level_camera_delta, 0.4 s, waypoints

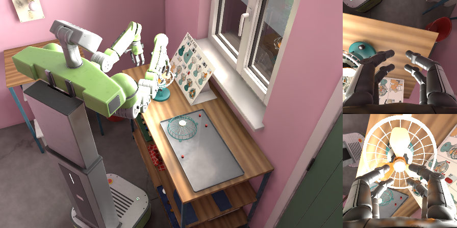R -58 1300 1529, 0 100 0, 62 0 79, 40, tips 18 -29 147, 18 27 146, -18 23 147, -18 -23 147. L -223 1316 1673, 0 100 0, -51 0 86, 23, tips 18 19 146, 18 -20 147, -18 -20 146, -18 19 146. Base. Camera 1486, 0 74 68, 100 0 0

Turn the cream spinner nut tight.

R500500500500500500495t500503500i500499500m500502500r500498500 L500500500t500499500i500499500m500500500 B500500500
